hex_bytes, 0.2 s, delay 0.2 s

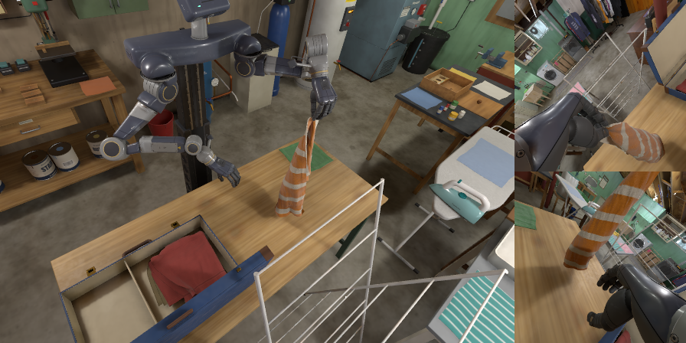R -47 952 819, 16 99 -4, 96 -17 -21, 52, tips 15 13 125, 21 80 126, 4 80 126, -13 81 122, -28 82 109. L 263 582 830, 0 100 0, -39 0 92, 0, tips 15 -37 125, 21 -52 126, 5 -49 126, -13 -47 122, -27 -49 109. Base. Camera 1235, 6 73 68, 100 -9 0

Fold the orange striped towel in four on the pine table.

800800800800800800759800800800800800800800800800800800800800800800800800800800800800FFF800800800800800800800800800800800800800800800800800800
